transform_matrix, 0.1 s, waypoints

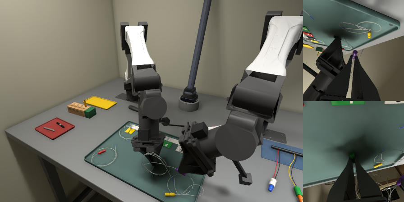R 413 33 15, 39 25 -88, -24 96 17, 7. L 448 132 72, 13 -78 -62, 98 18 -1, 7. Camera 751 217 422, -77 -44 -46, -49 87 -1
right matrix: -0.886 -0.244 0.394 0.413 -0.150 0.955 0.255 0.033 -0.439 0.166 -0.883 0.015; gripper: 0.007
left matrix: -0.115 0.984 0.133 0.448 0.605 0.176 -0.776 0.132 -0.788 -0.009 -0.616 0.072; gripper: 0.007

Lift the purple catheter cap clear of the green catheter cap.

right matrix: -0.863 -0.340 0.374 0.423 -0.237 0.926 0.293 0.015 -0.446 0.164 -0.880 0.035; gripper: 0.004
left matrix: -0.127 0.982 0.136 0.445 0.611 0.186 -0.769 0.136 -0.781 -0.014 -0.624 0.082; gripper: 0.003
